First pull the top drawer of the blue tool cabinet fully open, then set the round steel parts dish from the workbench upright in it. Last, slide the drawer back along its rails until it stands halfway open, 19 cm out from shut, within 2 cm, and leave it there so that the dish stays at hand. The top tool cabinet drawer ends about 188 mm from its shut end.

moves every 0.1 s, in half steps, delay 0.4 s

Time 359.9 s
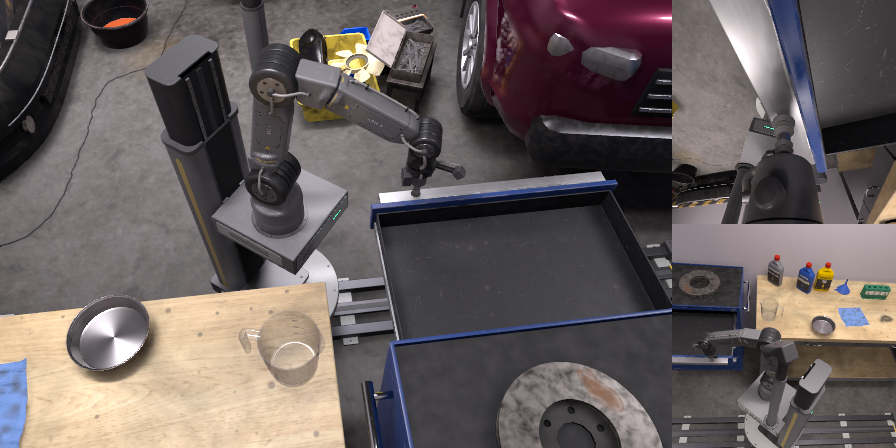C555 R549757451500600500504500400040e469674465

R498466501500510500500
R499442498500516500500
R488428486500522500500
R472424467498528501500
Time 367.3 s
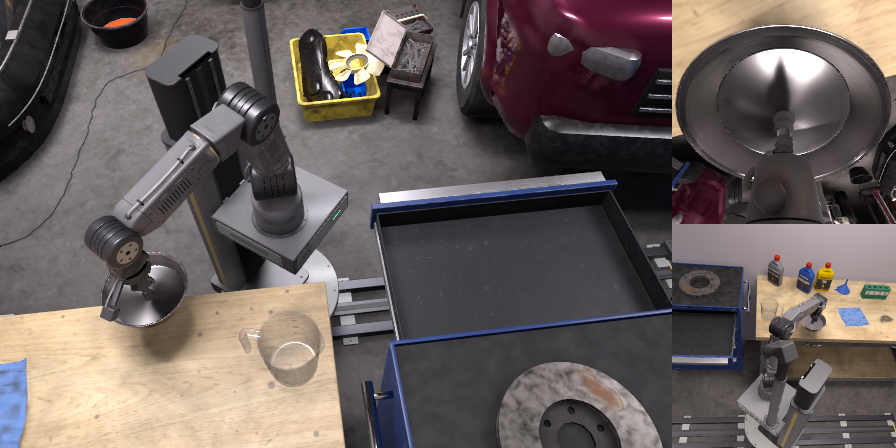C555 R408736373500600500400500491000e456676446

R599498542500470500500
R601498541500472500500
R602498538502472499500
R601498537502470499500
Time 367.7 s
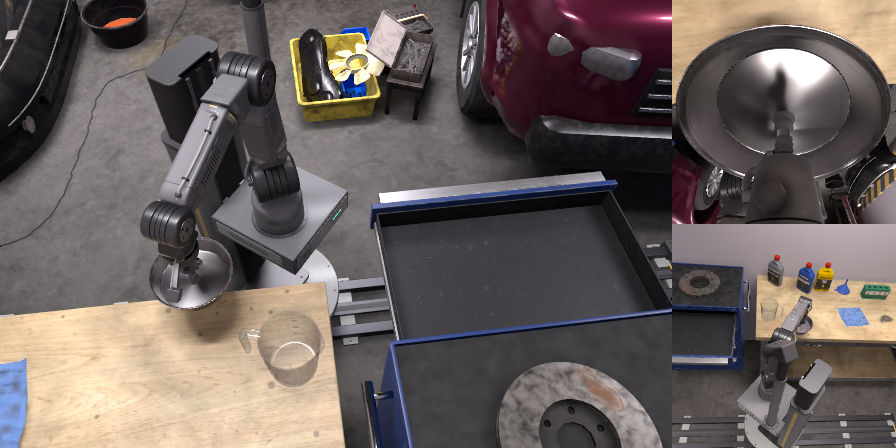C555 R430736382500600500405500469000e452674466

R602498534501470497500
R603500531501472497500
R604500528500472500500
R604498528500470500500
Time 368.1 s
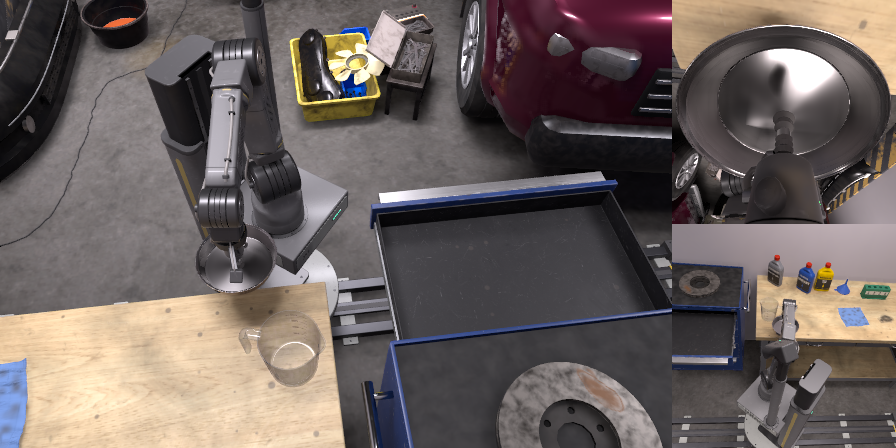C555 R452736390499600500414499449000e447675477

R605498526502470499500
R606500523502472499500
R607500522499472498500
R607500522499470498500
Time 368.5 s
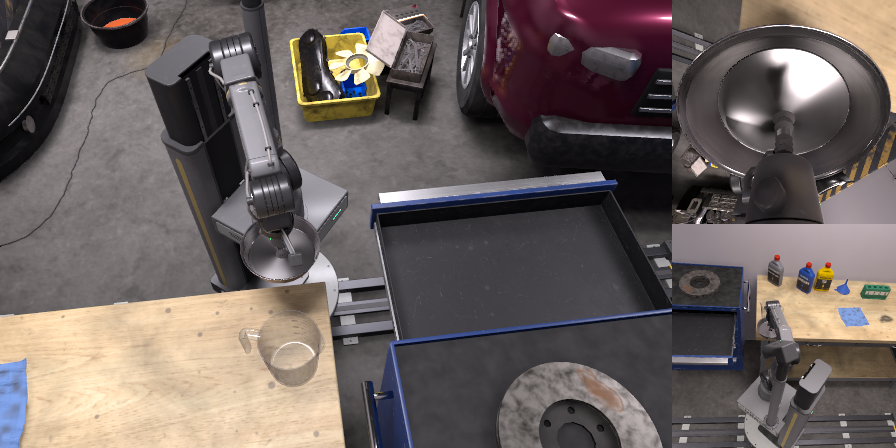C555 R475736397499600500428499431000e446675479

R605500521502470499500
R606500520502472499500
R606500520500472500500
R606500520500472500500
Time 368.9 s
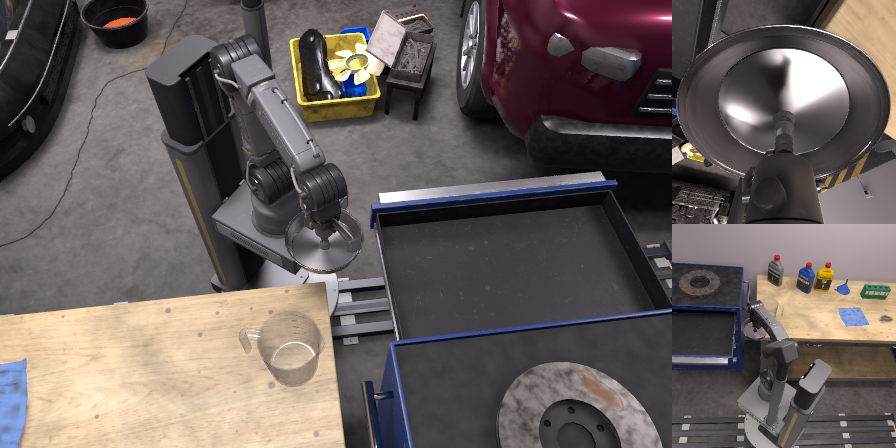C555 R498737402500600500445499416000e450674473

R605500521499472498500
R605504521499470498500
R605508521502470499500
R604514520502472499500
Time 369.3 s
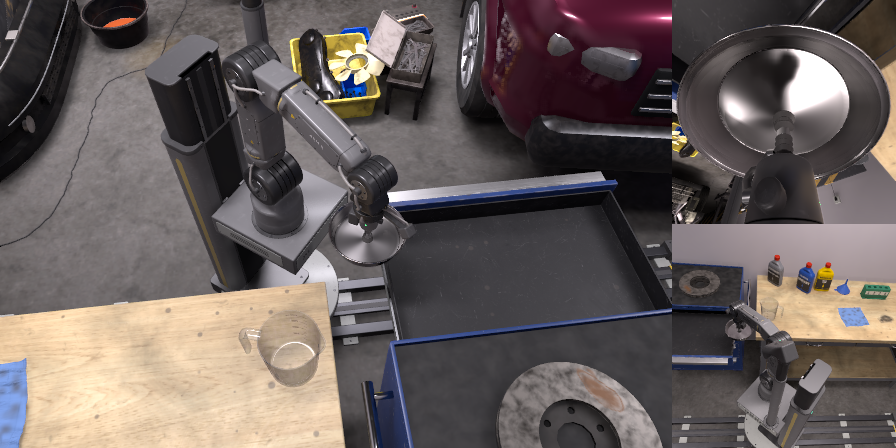C555 R521737406499600500465500406000e459674465

R599522520499472498500
R587526517499474498500
R572524513500480500500
R549518509500486500500
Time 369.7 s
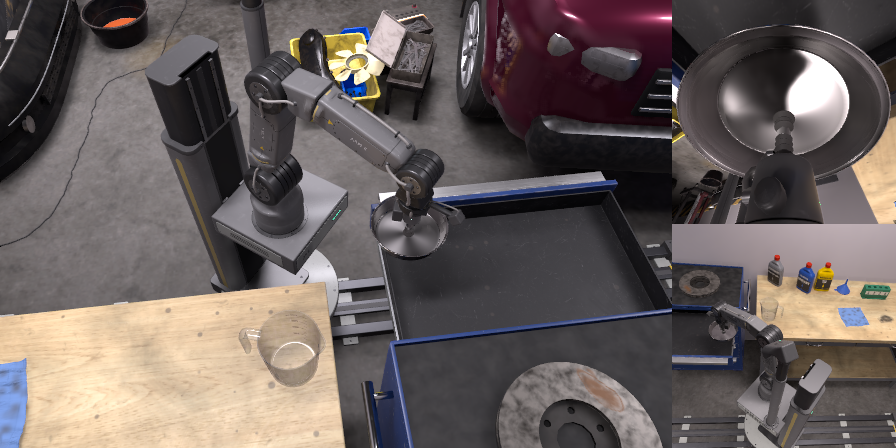C555 R544739411499600500486500401000e472675457

R530512507501490497500
R513504503
R504500500500500500500
hold
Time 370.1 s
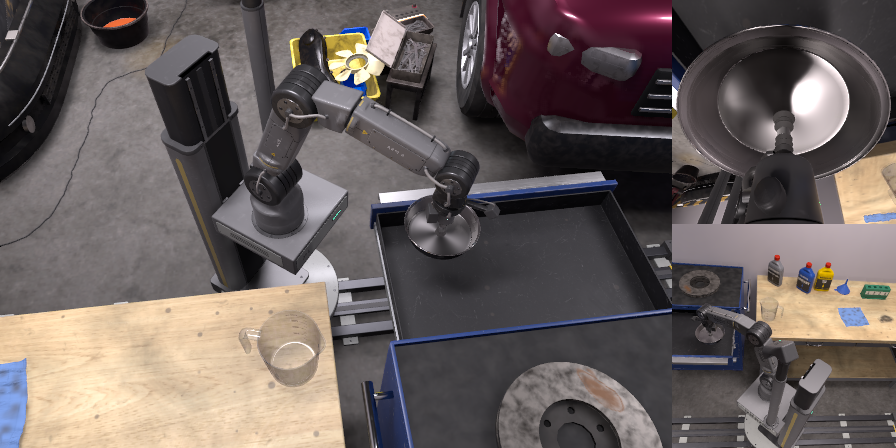C555 R560745414499600500502500400000e483679452

R499498498
hold
hold
R499506503
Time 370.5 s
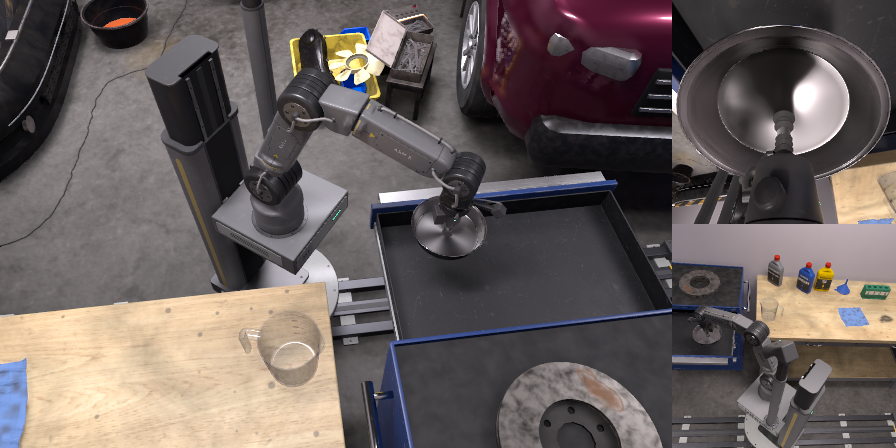C555 R562746414500600500504500400000e485680452

R498518505
R499534507
R498546510
R496560511
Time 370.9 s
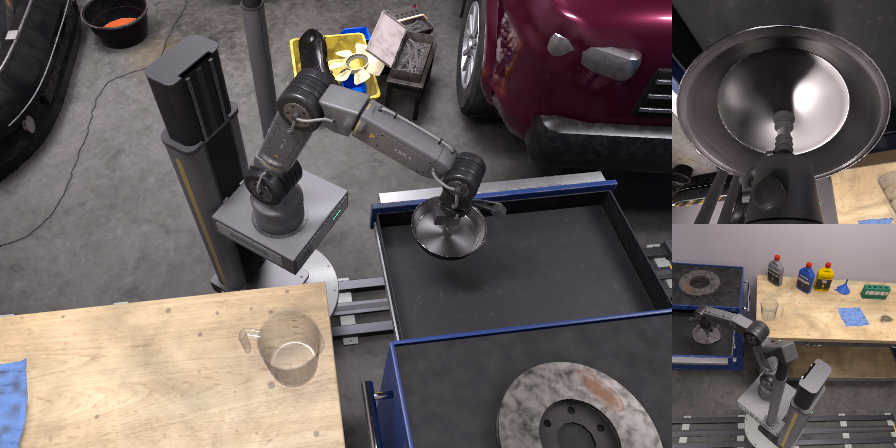C555 R562746414500600500504500400000e485680452

R498566510
R499560507
R499546503
R498530501
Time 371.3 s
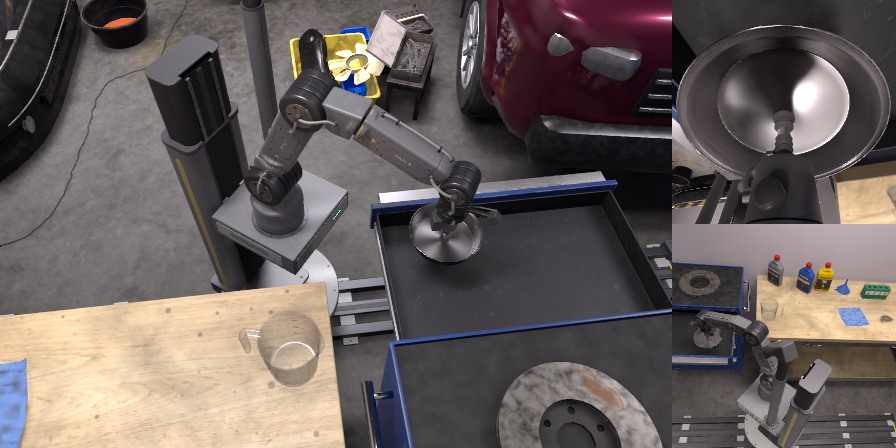C555 R562757416500600500504500400000e486680451

R500520500
R500512500
R500508500
R498504501
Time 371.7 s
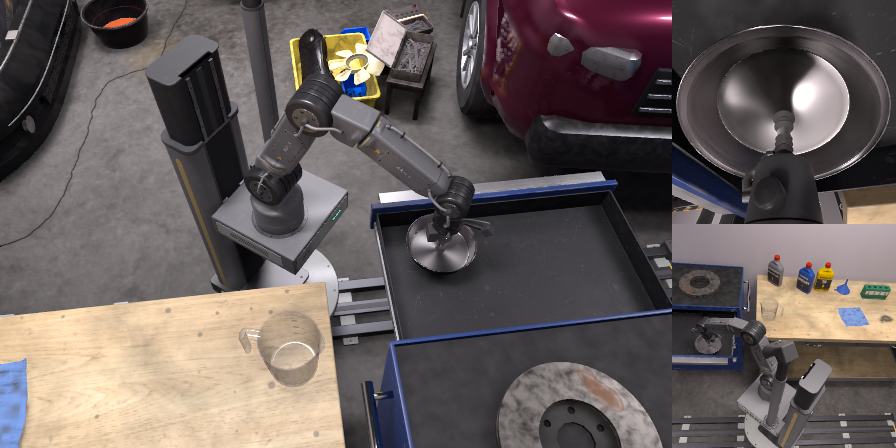C555 R561769417500600500504500400000e489682449

hold
hold
R498506501500500500530
hold
hold
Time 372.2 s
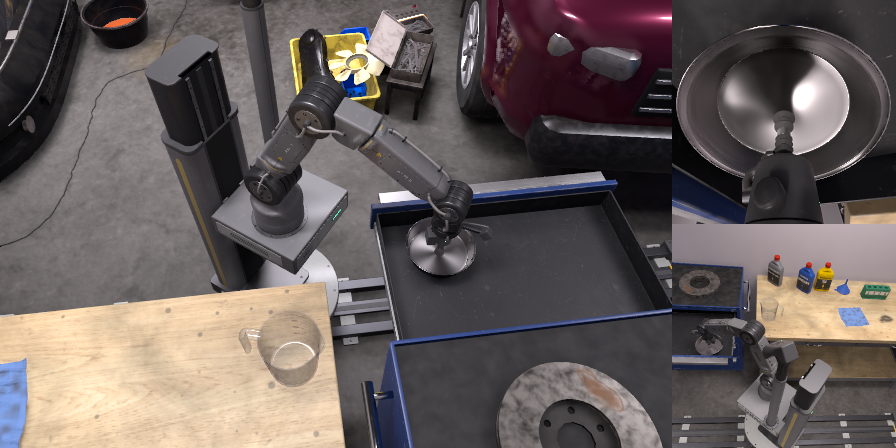C555 R562771417500600500504500400000e490682449

hold
hold
hold
hold
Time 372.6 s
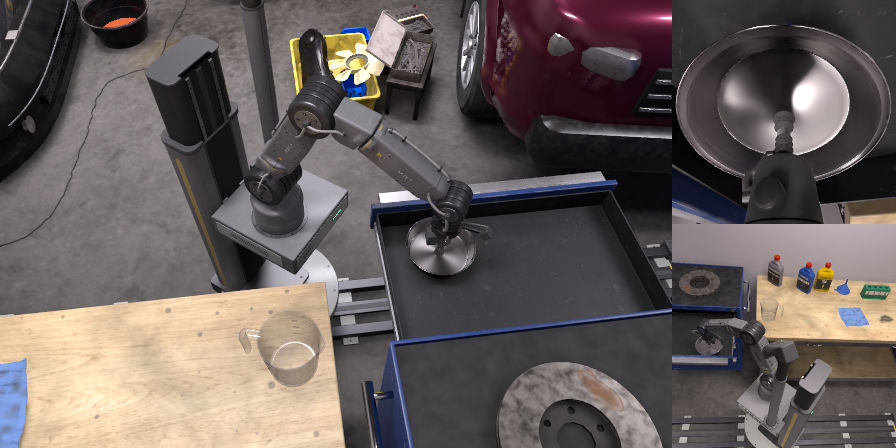C555 R562771417500600500504500400040e490682449

hold
R500494500
R500484500
R500468500
R500448500
R500428504
R498412510
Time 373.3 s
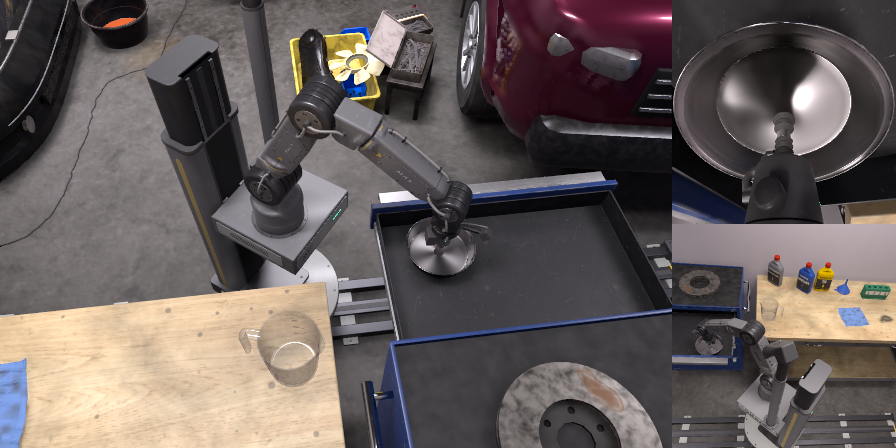C555 R561770417500600500504500400040e490682449

R492414529
R484432557
R480456580
R476480590
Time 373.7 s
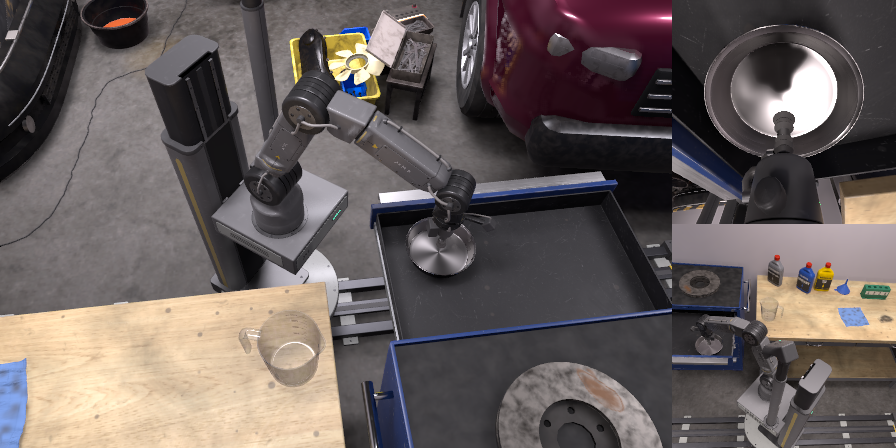C555 R561757418500600500504500400040e485679452

R473498594501500502500
R473510594
R481524574500500500460
R488542544
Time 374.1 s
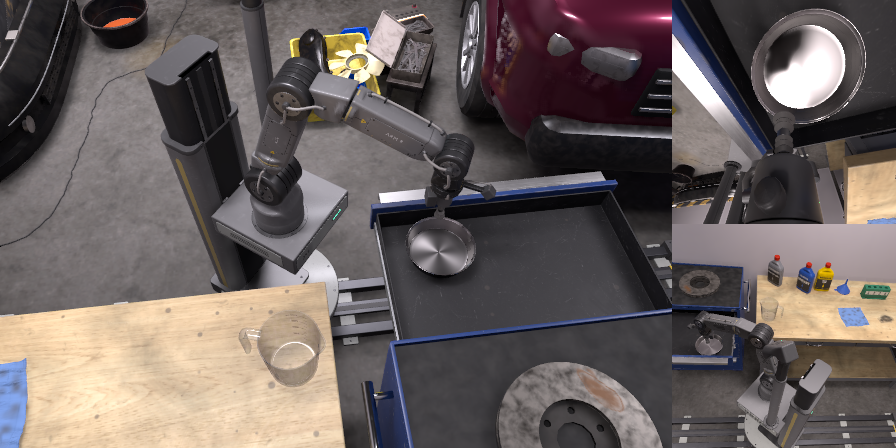C555 R558744431501600500504500400040e475676460

R494546519
R498536505
R500526500
R502520499
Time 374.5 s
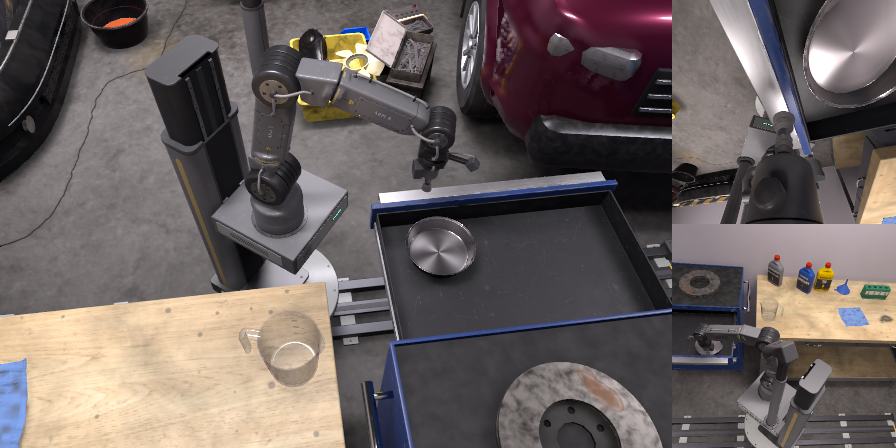C555 R553748449500600499504499400040e470675464

R500512500
R500506500
hold
hold
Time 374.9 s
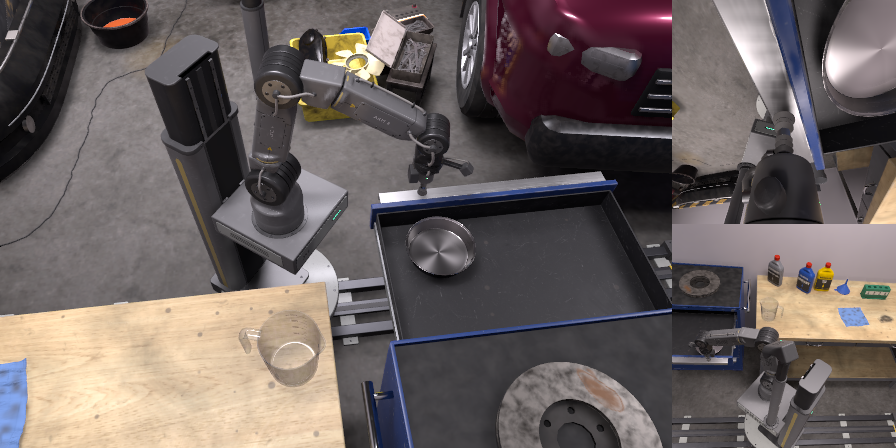C555 R553755451500600500504500400000e472675464

R502506490
R503506479
R505506462
R506506445
R511506428
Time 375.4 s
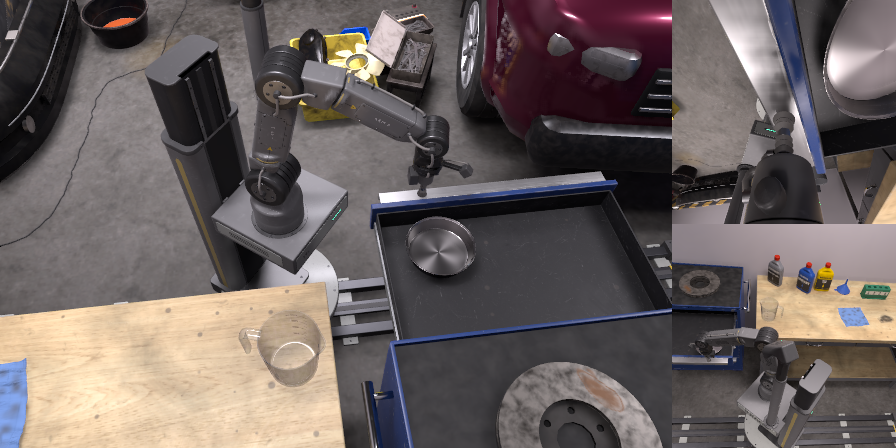C555 R553756451500600500504500400000e472675463

R512506413
R514506403
R514504399
R513504402
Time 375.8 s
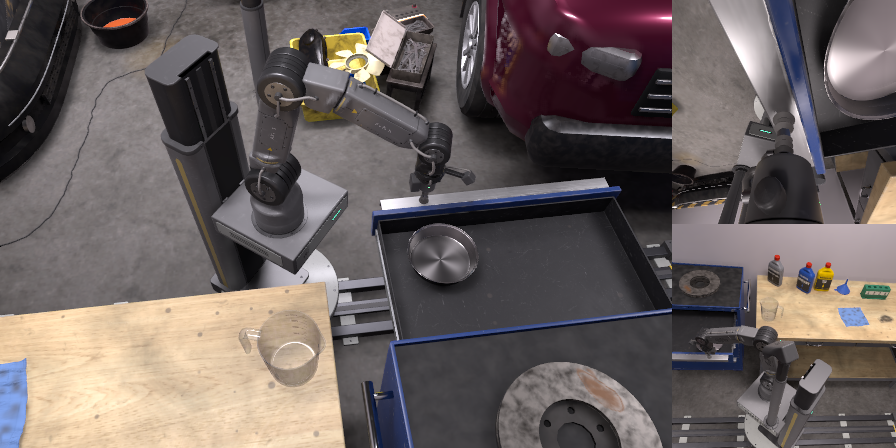C555 R554756442500600500505500400000e475676461

R512504409
R511504423
R509504437
R507504456
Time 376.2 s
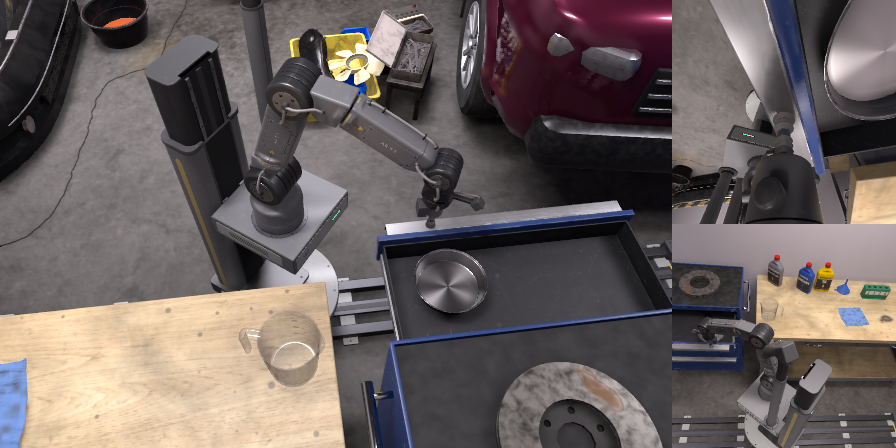C555 R556756421500600500505500400000e481678454

R504504473
R503504487
hold
hold
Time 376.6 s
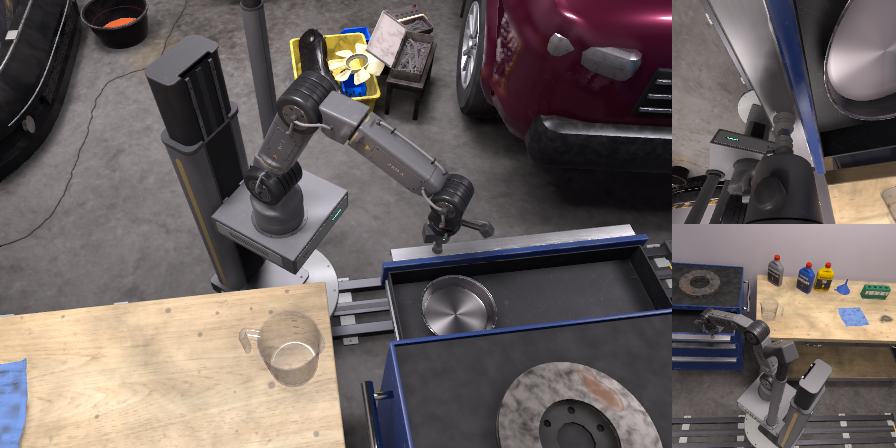C555 R558756406500600500505500400000e486681448

R503504496500500500530
hold
hold
hold
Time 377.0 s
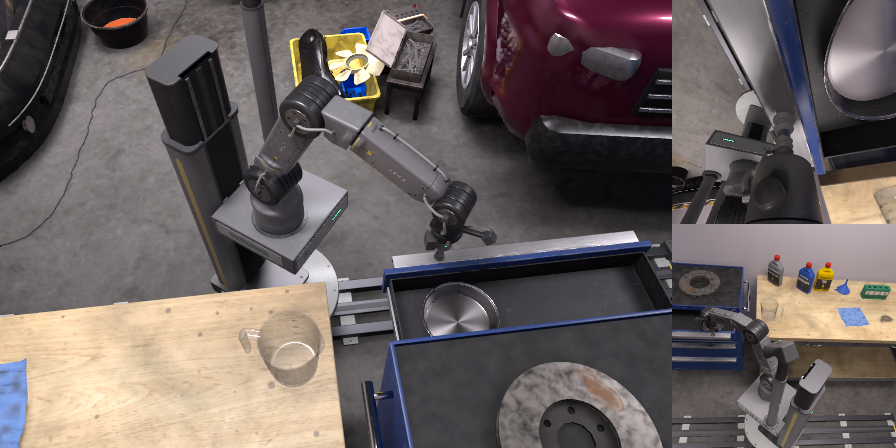C555 R558756404500600500505500400000e486681448

hold
hold
R500500500
R500490500
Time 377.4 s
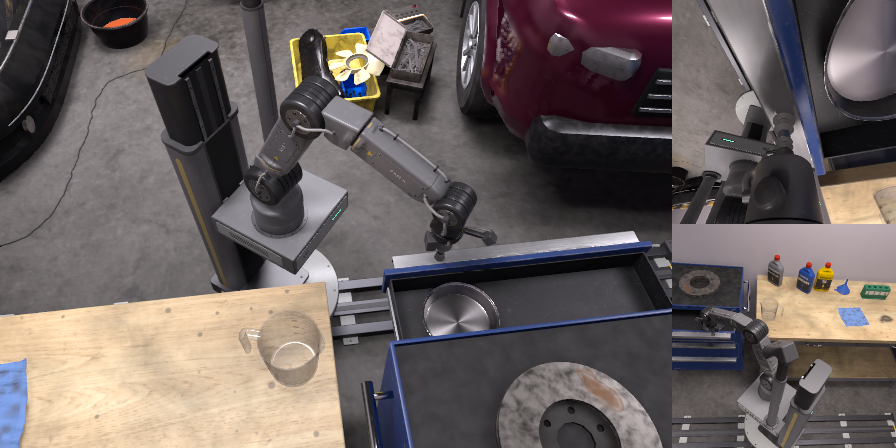C555 R558756404500600500505500400040e487681447

R500478500
R498460501
R491446504
R478434513
R466428522
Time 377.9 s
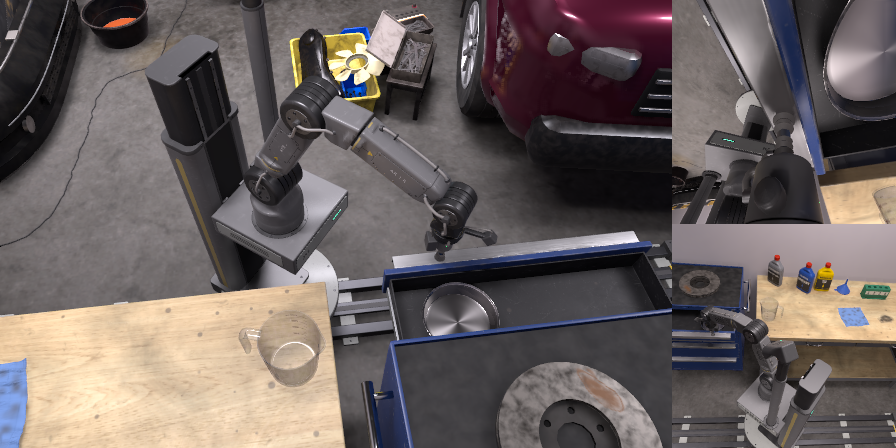C555 R558755404500600500505500400040e486681448

R462436523
R465452520
R474468515
R483480511
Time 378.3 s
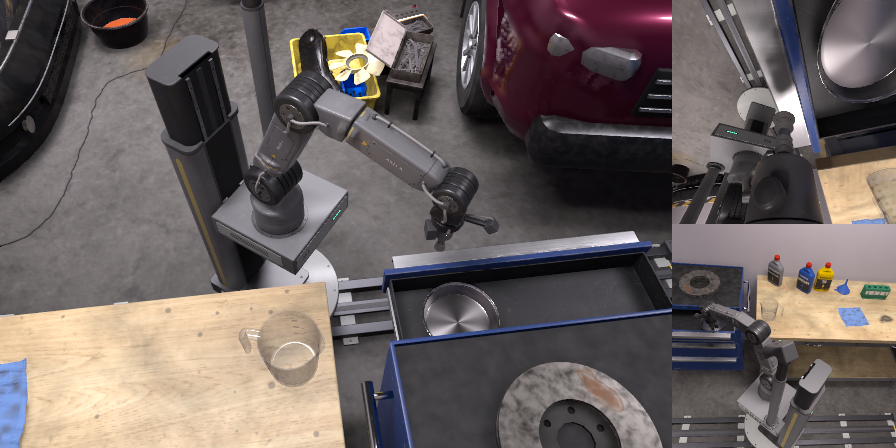C555 R555742406500600500505500400040e480678452

R494490505
R498496501
hold
hold
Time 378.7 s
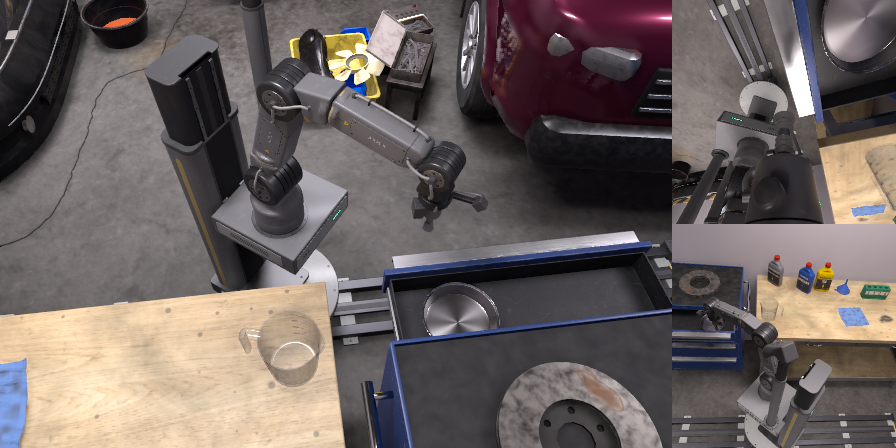C555 R548732410501600500505500400040e473676457

hold
hold
hold
hold
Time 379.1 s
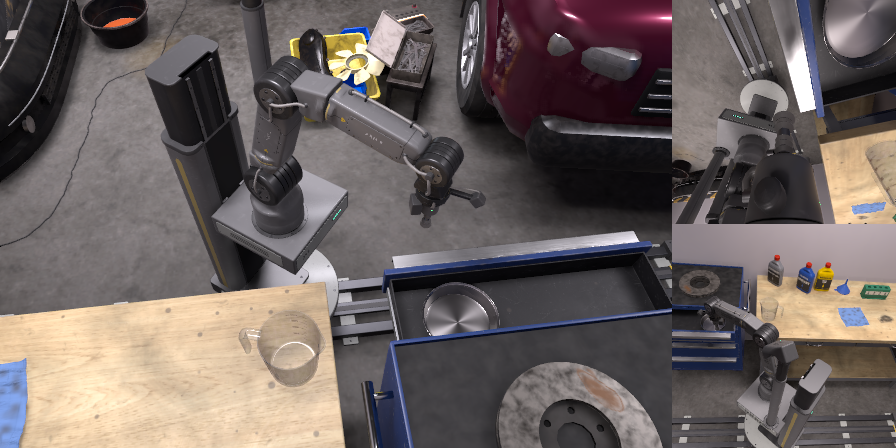C555 R547731410500600500505500400040e473676457

hold
hold
hold
hold
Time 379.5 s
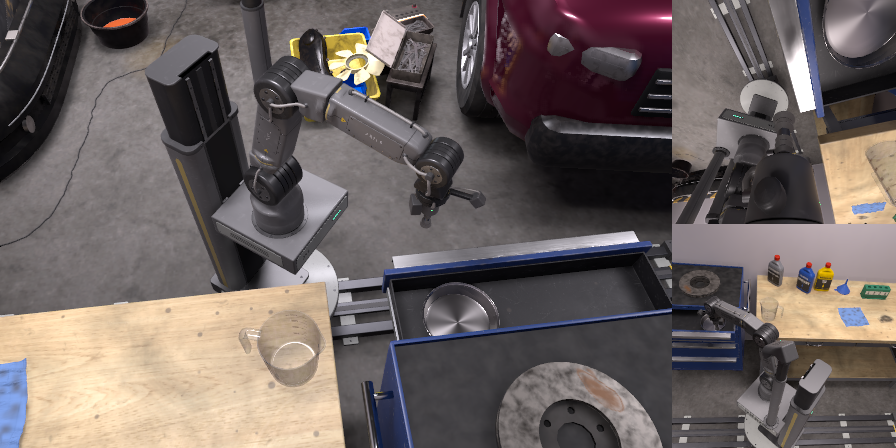C555 R547731410500600500505500400040e473676457

hold
hold
hold
hold
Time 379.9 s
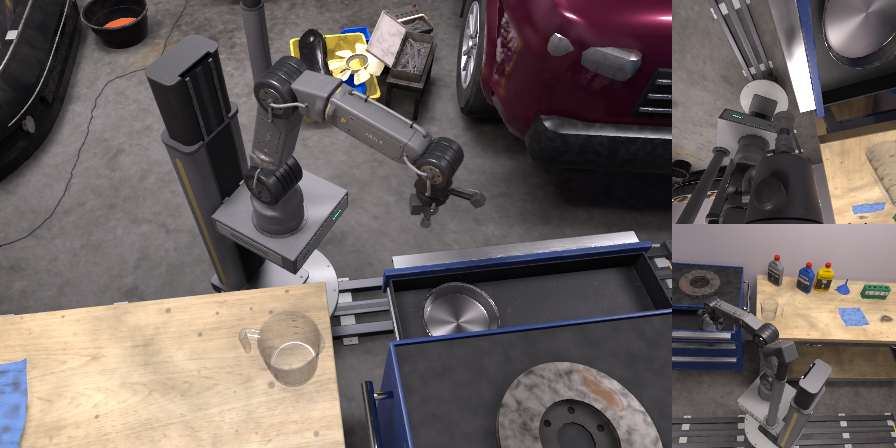C555 R547731410500600500505500400040e473676457

done
